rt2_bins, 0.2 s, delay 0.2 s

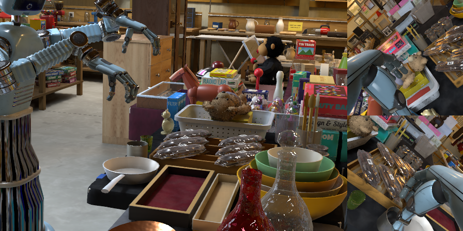R 621 -216 957, -1 0 -100, 100 0 -1, 57, tips 16 51 128, 25 123 127, 6 125 127, -11 127 122, -27 130 106. L 594 85 1097, 0 0 -100, -100 0 0, 108, tips 16 -23 126, 25 -155 127, 6 -155 127, -11 -156 122, -28 -156 103. Camera 1256 -1971 1315, -23 95 -22, 97 25 4

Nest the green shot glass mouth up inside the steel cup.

0 146 147 104 128 128 128 121 128 128 128 128 128 128 128 128 128 128 128 128 128 128 128 128 128 128 128 128 128 0 128 128 128 128 128 128 128 128 128 128 128 128 128 128 128
